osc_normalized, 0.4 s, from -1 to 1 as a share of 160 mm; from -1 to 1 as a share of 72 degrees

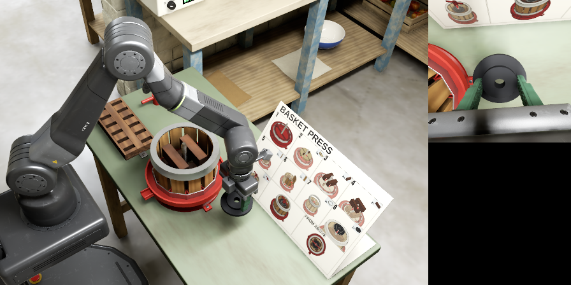R 496 -288 114, 0 0 -100, 3 -100 0, 57. Base. Camera -5 -865 1210, 39 54 -75, 82 -58 1

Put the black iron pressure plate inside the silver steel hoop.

[-0.055, 0.273, 0.584, 0.000, 0.000, 0.000, 0.15, 0.000, 0.000, 0.000]
